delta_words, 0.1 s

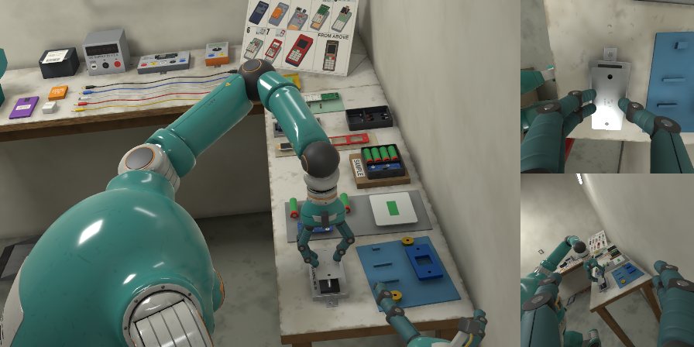R 168 713 759, 7 7 99, 90 42 -10, 126, tips 0 -75 146, 12 74 147, -12 74 147. L 39 927 1166, -2 100 -1, 100 2 3, 30, tips 0 24 145, 12 -23 146, -12 -23 146. Base. Camera 995, -6 52 85, 99 11 0

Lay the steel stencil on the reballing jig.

L left 1 down 8 away 1 tipaway 0 close 14t500493498i500506499m500506499 B500500500
